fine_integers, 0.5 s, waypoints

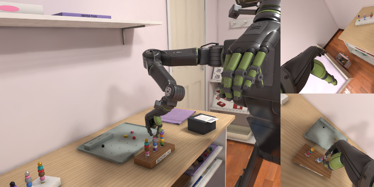R 415 -256 113, 0 0 -100, 33 -94 0, 8, tips 16 30 124, 15 63 126, 7 44 73, -10 40 64, -21 40 58. L 509 228 403, 0 0 -100, -100 0 0, 96, tips 15 12 123, 21 -106 124, 4 -106 125, -13 -107 122, -28 -104 102. Base. Camera 934 502 511, -51 -83 -22, -84 53 -7
41469,-25637,11300,-30956,-5313,-40,831,1569,3021,12431,1537,6296,12605,660,4407,7278,-958,4047,6434,-2138,3996,5756,50930,22821,40345,22202,-22205,-22,9600,1502,1196,12309,2112,-10564,12424,400,-10618,12530,-1256,-10691,12154,-2815,-10436,10223,0,0,0

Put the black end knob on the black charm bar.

41634,-25991,12399,-30908,-5583,-15,1087,1553,2814,12410,1543,6483,12488,577,4333,7399,-961,4058,6546,-2150,3902,5940,50941,22842,40339,22209,-22208,-12,9600,1502,1196,12309,2112,-10564,12424,400,-10618,12530,-1257,-10691,12154,-2815,-10435,10223,-2,-4,0
